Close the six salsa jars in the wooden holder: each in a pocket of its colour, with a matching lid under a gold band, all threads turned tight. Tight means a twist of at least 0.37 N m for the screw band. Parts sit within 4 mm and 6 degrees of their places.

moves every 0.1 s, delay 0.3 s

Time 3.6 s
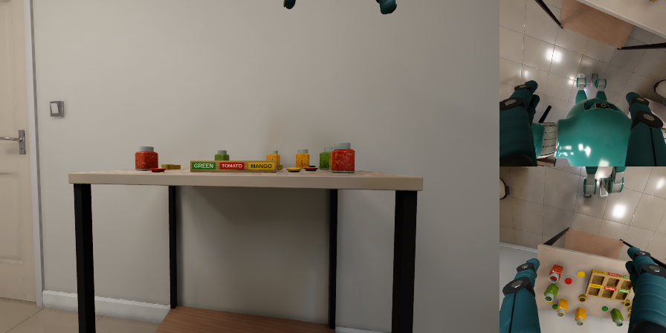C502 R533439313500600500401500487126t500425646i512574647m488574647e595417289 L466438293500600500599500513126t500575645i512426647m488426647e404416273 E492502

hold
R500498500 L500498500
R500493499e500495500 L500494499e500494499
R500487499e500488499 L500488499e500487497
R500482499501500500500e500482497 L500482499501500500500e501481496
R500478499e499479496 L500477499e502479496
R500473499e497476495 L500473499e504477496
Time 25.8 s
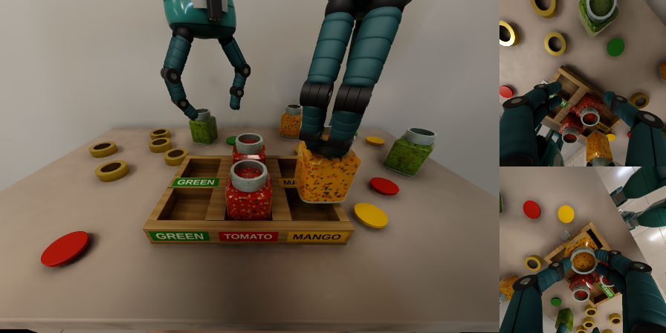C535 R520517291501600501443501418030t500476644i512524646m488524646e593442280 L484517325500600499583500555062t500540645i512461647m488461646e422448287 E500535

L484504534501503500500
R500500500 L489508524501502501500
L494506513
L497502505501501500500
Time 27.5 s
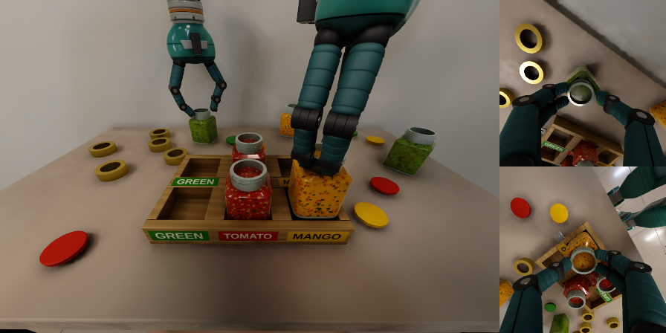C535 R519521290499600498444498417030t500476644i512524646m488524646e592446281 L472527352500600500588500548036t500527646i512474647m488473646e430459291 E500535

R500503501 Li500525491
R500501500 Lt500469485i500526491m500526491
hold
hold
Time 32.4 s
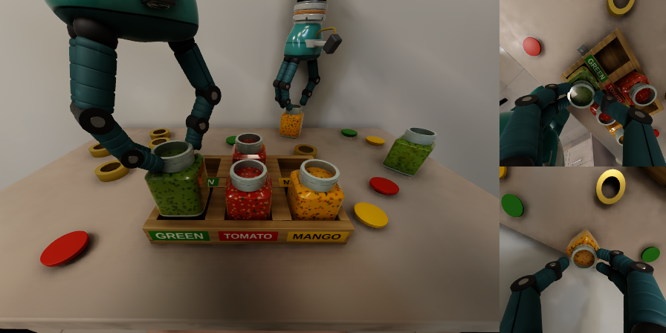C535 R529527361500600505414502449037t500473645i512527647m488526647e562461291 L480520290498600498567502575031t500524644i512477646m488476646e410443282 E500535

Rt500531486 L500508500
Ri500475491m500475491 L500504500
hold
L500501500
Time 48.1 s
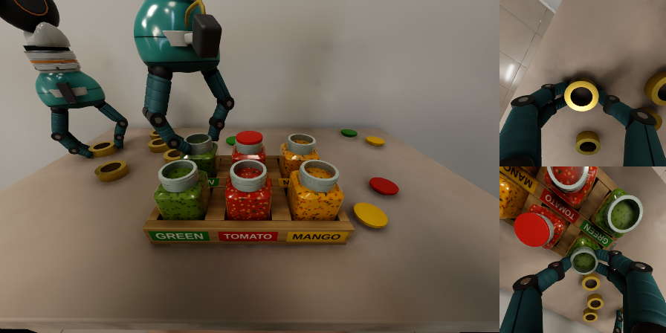C535 R480527310499600500421499438033t500475645i512525646m488525646e552452290 L417544336500600500583500555039t500528645i512472646m488472646e388461272 E500535

R501484500t500485501i500512501m500513501 L539474491500467500500
R507477502 L546479489500462500500
R515473506i500505500 L549484488499460500500
R529480511t500498500 L551486488499460500500
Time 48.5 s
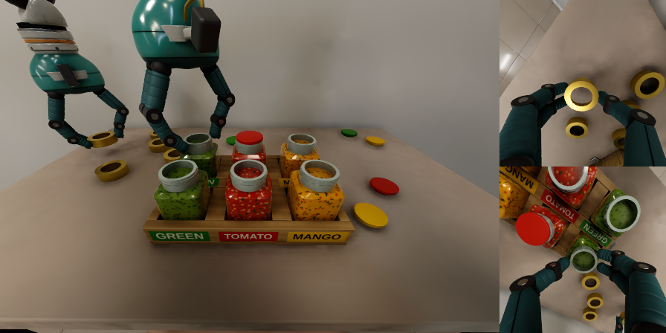C535 R480525310499600500422499438043t500470645i512531646m488530646e552451289 L422536335500600500571500570039t500528645i512472646m488472646e389457272 E500535

R541492516e535494498 L552487488500460500500e523487513
R547502518499500500500i500501500e538498498 L551487488500460500500
R548505517e538502497 L550486488500460500500
R547509517e536506496 L550487487499460500500
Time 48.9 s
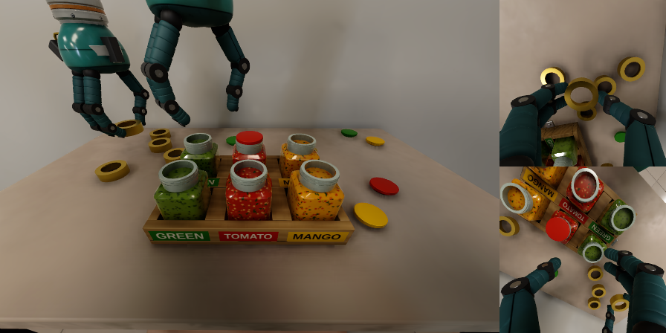C535 R487515312499600500422499438064t500458646i512540646m488540647e559446289 L443528330500600500522500598039t500528645i512472646m488472646e396452276 E500535

R547507518e534504493 L550485488500460500500
R547508518e532505492 L550487488500460500500
R547508518e530505492 L550488488500460500500
R547509518e528506492 L551488487500460500500
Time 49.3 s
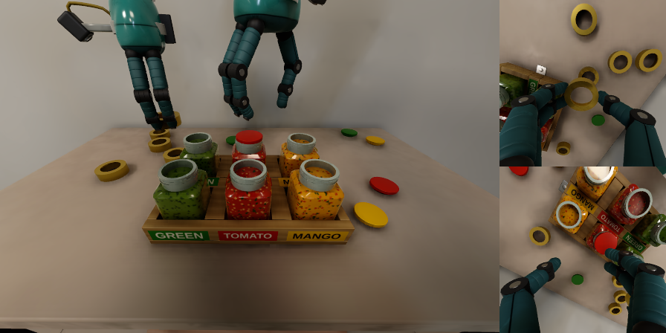C535 R508517320499600499422499438065t500458645i512540646m488540647e575447287 L466522324500600500463500593039t500528645i512472646m488472646e407446282 E500535

R547508518e526505491 L549489488500461499500
R548507518e524505490 L540497490500467499500
R547507518e521506491 L527505493500475500500
R546508517e518507492 L514506497500486500500
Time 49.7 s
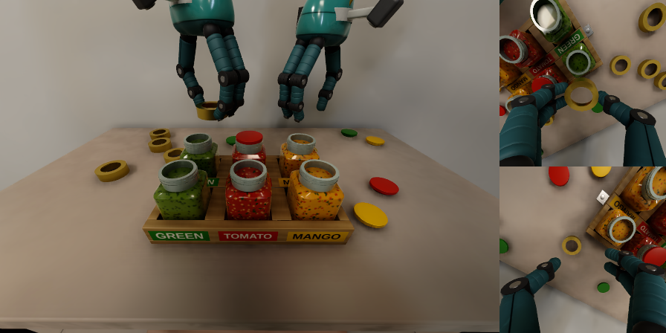C535 R528520328499600499422499438065t500458645i512540646m488540647e588449284 L488516319499600500417499556039t500528645i512472646m488472646e424441286 E500535

R546508518e516507492 L506502500500494499500
R547507518e514506493 L502500500
R546509517e511508495
R546512517e508510496
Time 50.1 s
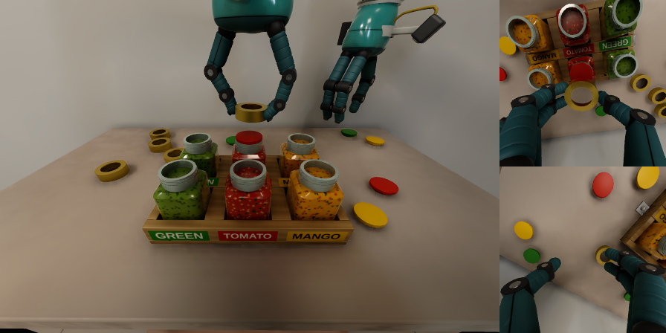C535 R549524336499600499422499438065t500458645i512540646m488540647e598452280 L500517316500600500402500521039t500528645i512472646m488472646e435440288 E500535

R543514517e505511498
R531518512
R518521506
R507512504
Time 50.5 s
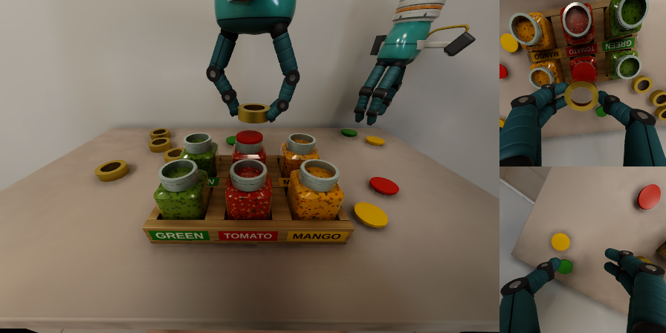C535 R570528343499600499422499438065t500458645i512540646m488540647e603456277 L501517316500600500402500520039t500528645i512472646m488472646e435440288 E500535

R502505502
hold
R500501500500501500500
hold
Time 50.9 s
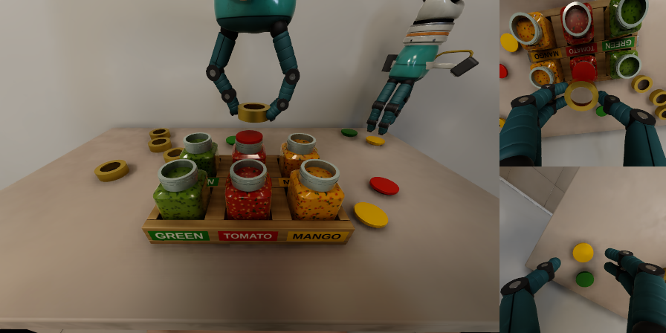C535 R579535347499600499422499438065t500458645i512540646m488540647e603460278 L501517316500600500402500520039t500528645i512472646m488472646e435440288 E500535

hold
hold
R499510500t500508500i500492500m500492500 L498502495500495500500
R499520500t500512500i500488500m500488500 L497505491500490500500
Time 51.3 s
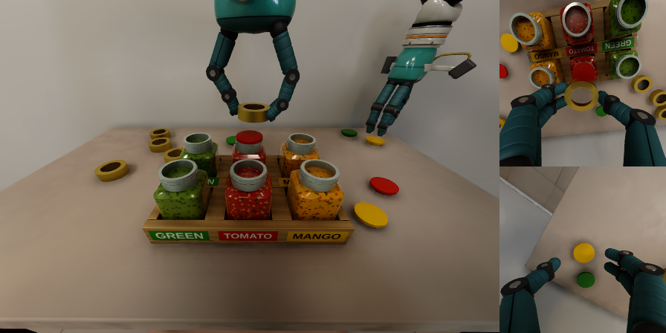C535 R580535347499600500421499439065t500458645i512540646m488540647e603461278 L501517316500600500402500520039t500528645i512472646m488472646e435440288 E500535

R499523500t500512500i500488500m500488500 L496506490500488499500
R499518501t500501500i500499500m500499500 L497506490501488499500
R500511500t500510498i500493499m500492498 L497507491500490499500
Rt500504500i500497500m500496500 L498508493500493499500
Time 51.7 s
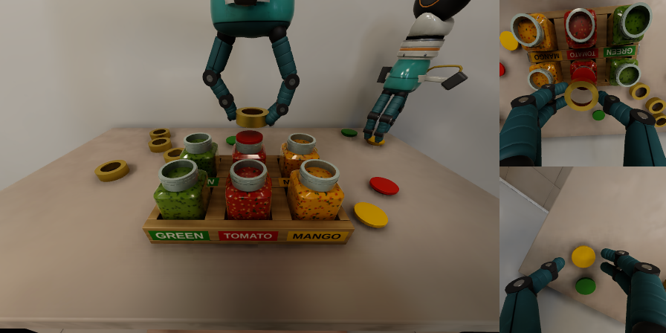C535 R579541347499600499421499439049t500467646i512532646m488532647e603463278 L500518313501600500401501511039t500528645i512472646m488472646e434440288 E500535

Rt500504500i500495500m500495500 L499510497
Rt500507498i500494499m500495499 L500509499500499500500t500468487m500527490
Rt500520493i500485496m500485496 L500508500
Rt500529488i500479493m500478493 L500505501
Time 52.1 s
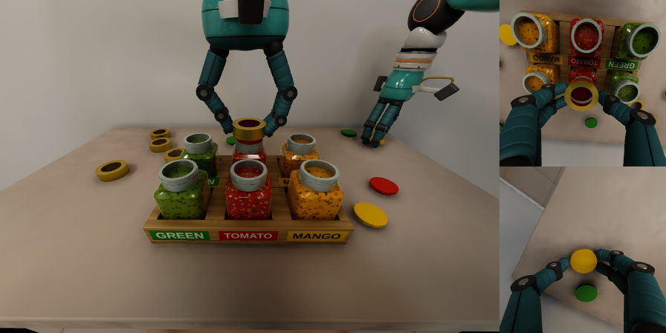C535 R579544347499600500421499439037t500473645i512527646m488527646e602466279 L499521310502600501400502498039t500528645i512472646m488472646e432439287 E500535

Rt500524491i500481494m500480494 L500503501
Rt500522492
Rt500518494i500484496m500484496
Rt500516495i500486497m500486497
Rt500514496i500487497m500488497
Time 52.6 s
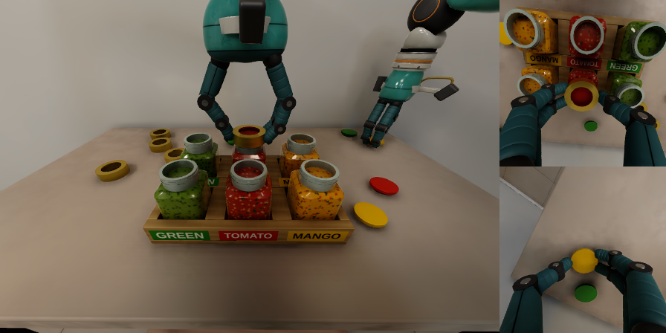C535 R579544347499600500421499439032t500476644i512525646m488524646e602466279 L499524310502600501400502497039t500528645i512472646m488472646e432441288 E500535

Rt500513496i500489497m500489497
Rt500511497i500491498m500491498
Rt500510497i500492498m500492498
Rt500509498 L500503501500504500500
Rt500508498i500493498m500493498 L500503501500524500500
L500503501499545500500
L500503501499554500500
L500503501500556500500
L501503501500557500500
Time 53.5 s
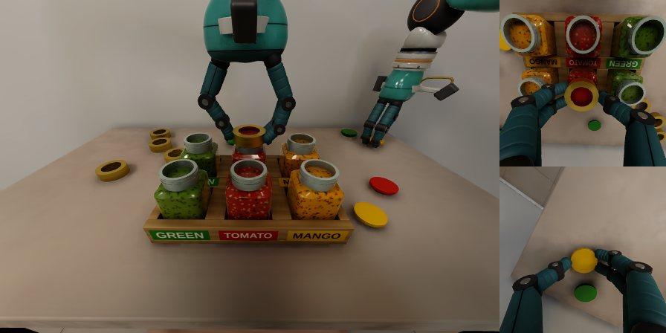C535 R579544347499600500421499439032t500475645i512525646m488525646e602466279 L499524310502600501401502512039t500528645i512472646m488472646e431442288 E500535

Rt500509497i500492498m500491498 L501503501499558500500
L501503501499557500500e502507501
L501503501500557500500
Rt500511497i500491498 L501503501500557500500
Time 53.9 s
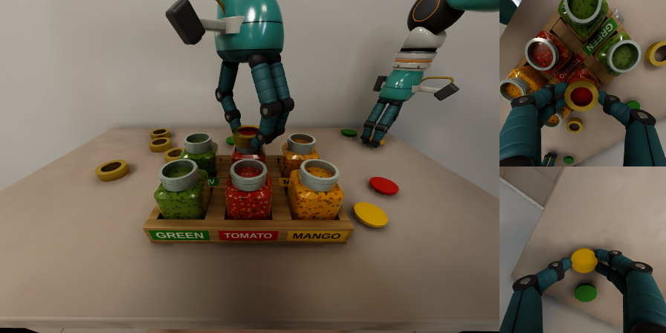C535 R579544347499600500421499439032t500475645i512525646m488525646e602466279 L499524310502600499441502581039t500528645i512472646m488472646e430446289 E500535

Ri500490498m500490498 L501503500499557500500
Rt500512497 L501503500499558500500
L501503500500557500500
Rt500511497 L500503500500557500500
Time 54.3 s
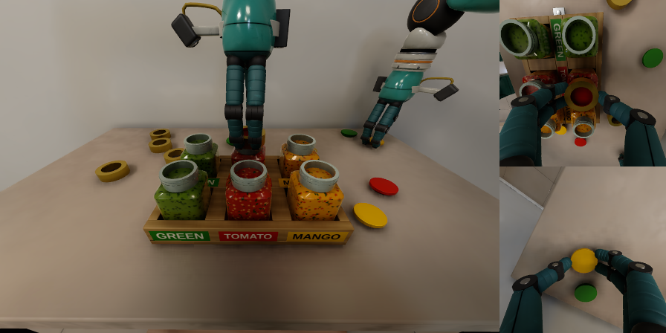C535 R579545347499600500421499439032t500475644i512525646m488525646e602466279 L500524310500600498521502598039t500528645i512472646m488472646e431449290 E500535

L500503500499558500500
Rt500509498i500492498m500492498 L500504499499557500500e502503501
Rt500508498i500493498 L500504499499557500500
Rt500507498m500493498 L500503500500557500500
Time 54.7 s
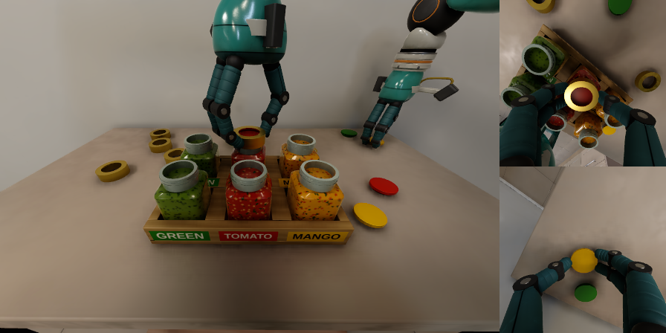C535 R579545347499600500421499439032t500475645i512525646m488525646e602466279 L500524310498600499587502549039t500528645i512472646m488472646e432452290 E500535

L500503500500557500500
Ri500494499m500494499 L500504500499558501500
Rm500493498 L500504500499558501500
Rt500509498i500493498m500492498 L500503500500557500500
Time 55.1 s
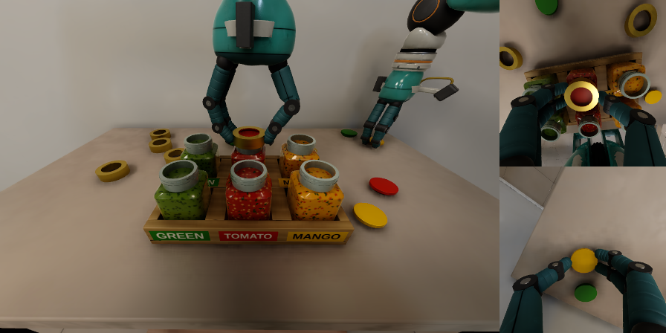C535 R579544347499600500421499439033t500475645i512525646m488525646e602466279 L500524310498600500594502467039t500528645i512472646m488472646e431453290 E500535

L499504500500557500500
Ri500492498 L499504500499557500500
L500503500499557500500e497502500
L500504500499557500500
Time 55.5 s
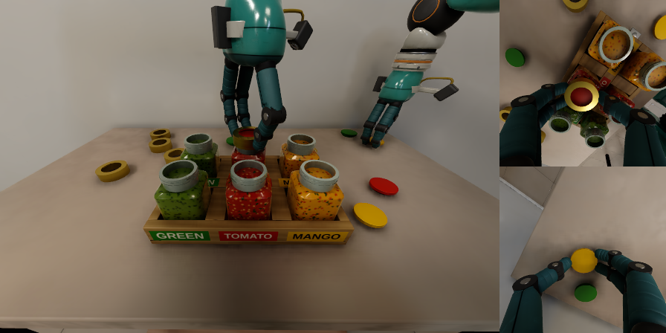C535 R579544347499600500421499439033t500475645i512525646m488525646e602466279 L500524310498600502537503407039t500528645i512472646m488472646e430455290 E500535

L500504500500557500500
L500504500500558500500
Rt500508498i500493498m500493498 L500504500499554500500
L500504500499534500500
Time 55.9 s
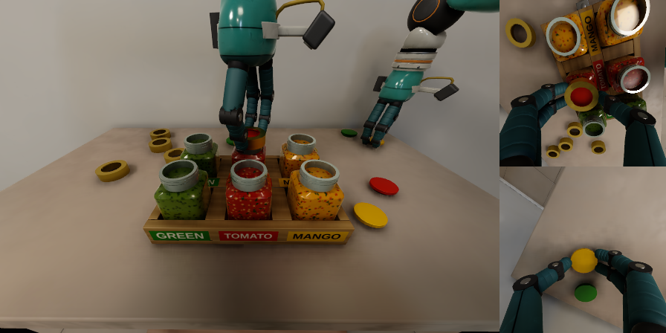C535 R579544347499600500421499439033t500475645i512525646m488525646e602466279 L499525310500600503456502410039t500528645i512472646m488472646e429456290 E500535

hold
hold
hold
hold
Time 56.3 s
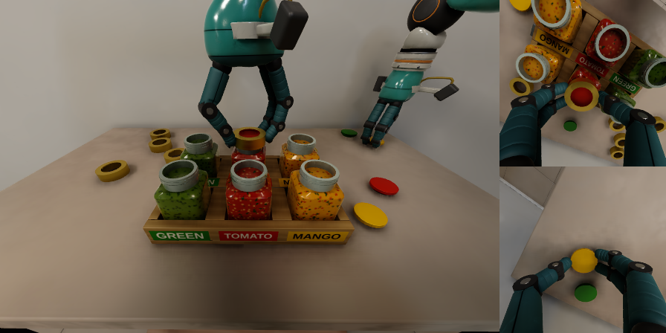C535 R579544347499600500421499439033t500475645i512525646m488525646e602466279 L499525310502600502408502460039t500528645i512472646m488472646e427458290 E500535

L500500501
hold
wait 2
L500502500t500480494i500518495m500517495
L500504500t500497499i500503499m500503499
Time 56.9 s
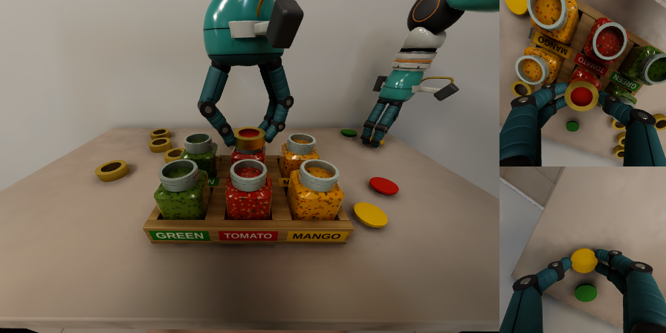C535 R579544347499600500421499439033t500475645i512525646m488525646e602466279 L499524310502600502408502462039t500528645i512472646m488472646e427458290 E500535

Lt500501500i500499500m500499500
Lt500502500i500498500m500498500
L500502500500499500500t500503500i500497500m500497500
L500501500500494500500t500505500i500495500m500496500
Rt500509497i500492498m500492498 L501500500500475500500t500505500m500495500
L501498500500455500500
L501498500500446500500t500502501m500498501
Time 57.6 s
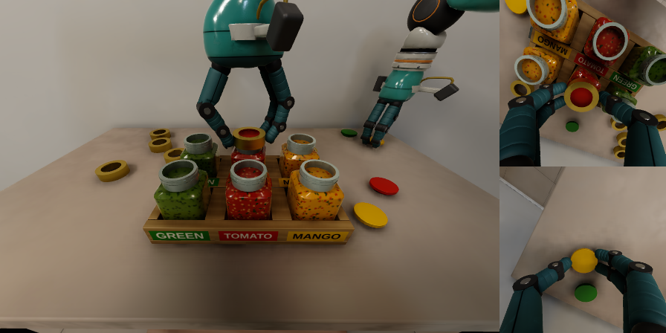C535 R579544347499600500421499439033t500475645i512525646m488525646e602466279 L499525310502600502408502460046t500532645i512468646m488469646e427458290 E500535

Rt500510497i500491498m500491498 L501499500499444500500
Rt500511497i500490498m500490498 L501500500499444500500
L500500500500445501500
L500500500500445501500e504494500
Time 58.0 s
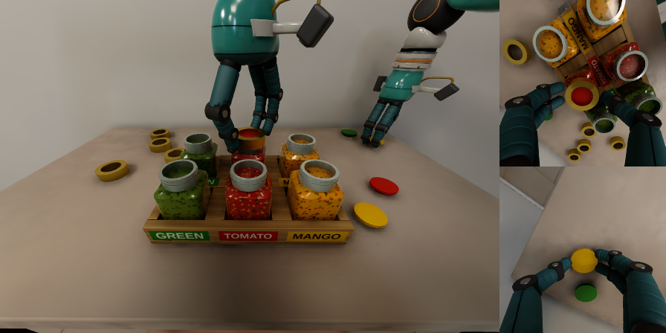C535 R579544347499600500421499439033t500475645i512525646m488525646e602466279 L499524310501600503452503413054t500536645i512465646m488465647e428457290 E500535

L501501500500444500500
L501501501500444500500
Rt500510498i500492498m500491498 L501501501500445500500
Rt500509498m500492498 L501500501500445500500
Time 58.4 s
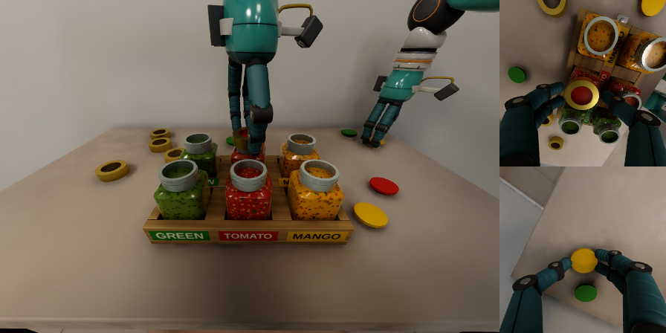C535 R579544347499600500421499439032t500475645i512525646m488525646e602466279 L499524310498600502533502405055t500536646i512465646m488465647e429455290 E500535

L500500501501444500500
Rt500508498i500493498m500493498 L500501501501445500500e501494499
Rt500507498 L500501501500445500500
Ri500494499m500494499 L500500501500445500500
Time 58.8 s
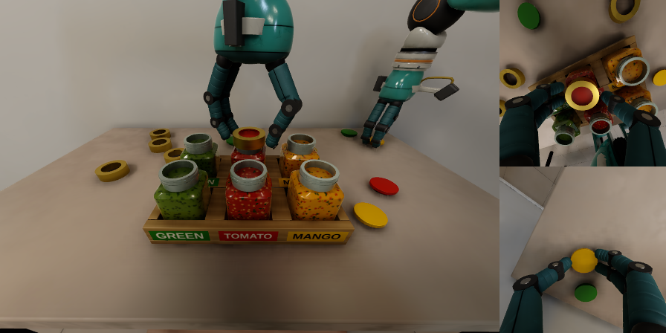C535 R579544347499600500421499439032t500475645i512525646m488525646e602466279 L500524310498600500592502460055t500536646i512465646m488465647e430455290 E500535

L500501501500444500500
Ri500493498 L500500501501445500500
Rm500493498 L500500501501444500500
L500500500501444500500
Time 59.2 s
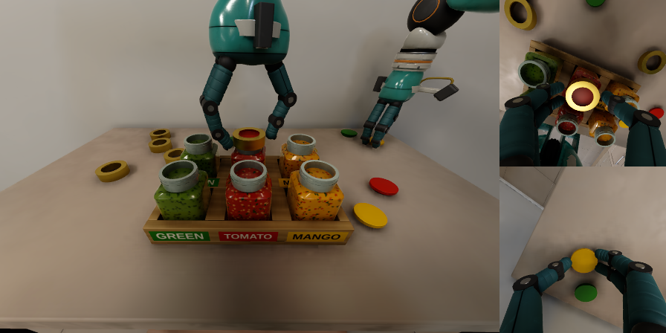C535 R579545347499600500421499439033t500475645i512525646m488525646e602466279 L500524310499600499591502541055t500536646i512465646m488465647e431453290 E500535

L499500500500445500500e500492499
Rt500508498m500492498 L499500501500445500500
Rt500509498i500492498 L499500501500445500500
L500500500501445500500
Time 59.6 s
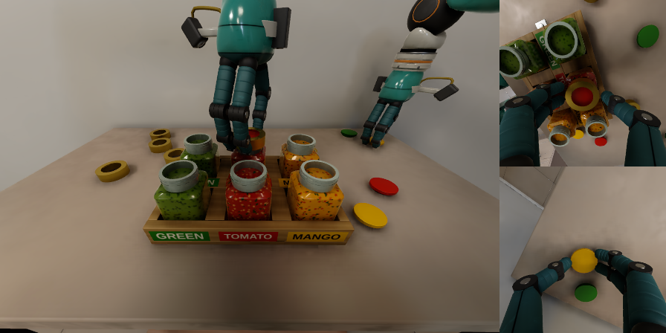C535 R579545347499600500421499439033t500475645i512525646m488525646e602466279 L500524310500600499530501595055t500536646i512465646m488465647e431451290 E500535

L500500500501444501500
L500501500500444501500
L500500500500444500500
L500500500500445500500
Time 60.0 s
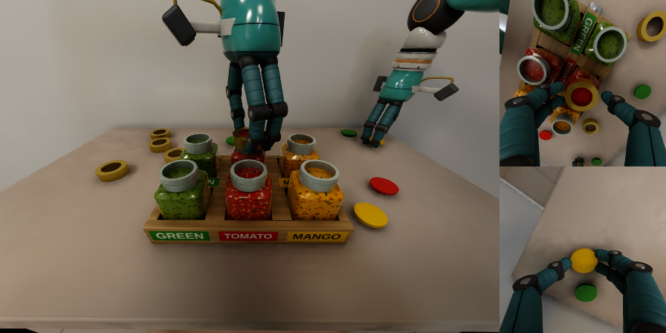C535 R579544347499600500421499439033t500475645i512525646m488525646e602466279 L499524310500600500450500587055t500536646i512465646m488465647e431448289 E500535

L500500500500448500500
L500501500500468500500
hold
hold
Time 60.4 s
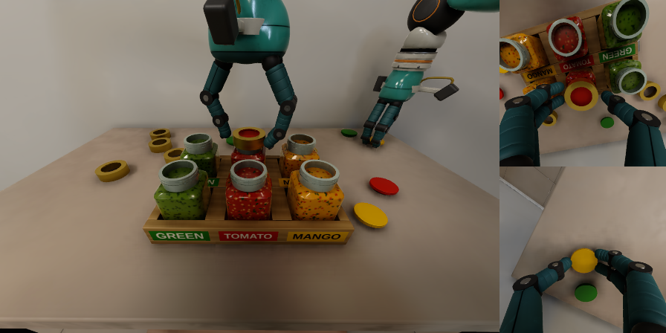C535 R579544347499600500421499439033t500475645i512525646m488525646e602466279 L499524310500600500402500522055t500536646i512465646m488465647e432445289 E500535

L500500501500500500500
hold
Rt500508498i500493498m500493498
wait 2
L501500500t500495500i500505500m500505500
Ri500492498m500492498 L502499500
Lt500495500m500506500
L501500501500502500500t500495500i500505500m500506500
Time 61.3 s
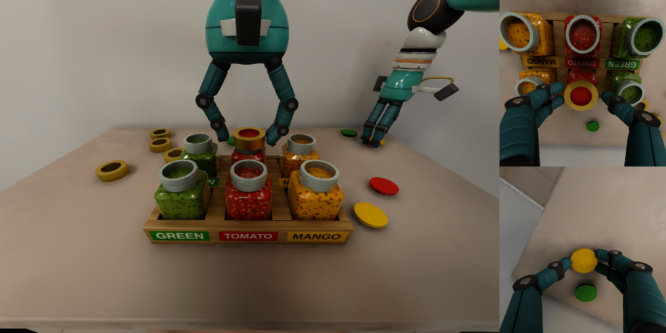C535 R579544347499600500421499439033t500475645i512525646m488525646e602466279 L499524310500600500400500503055t500536646i512465646m488465647e432444289 E500535

L500501501500508500500t500495500m500506500e502498500
L500501501500517500500t500500499i500505501m500501500
L500501501500533500500t500487496i500509498m500510497
L500502501500548500500t500474491i500518495m500520494
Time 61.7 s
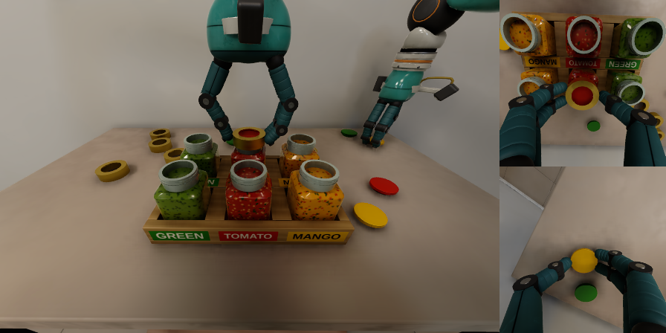C535 R579544347499600500421500439033t500475645i512525646m488525646e602466279 L500524310500600500400500504044t500531646i512470646m488470647e432444289 E500535

L500501501500554500500t500465485i500525491m500527490
L501501501500555500500i500525491
L501501501500555500500t500466485i500526490m500528490
L501501501500555500500i500526491
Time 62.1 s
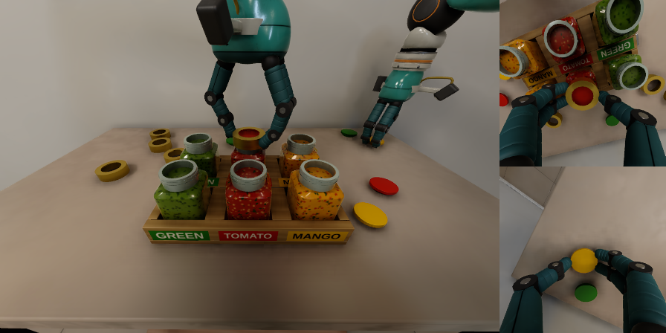C535 R579544347499600500421500439033t500475645i512525646m488525646e602466279 L500524310500600500413500549040t500530645i512472647m488472647e432445289 E500535

L501501500500555500500t500467486
L501500500500556500500
L501501500500556500500
L501501500500556500500e501502500
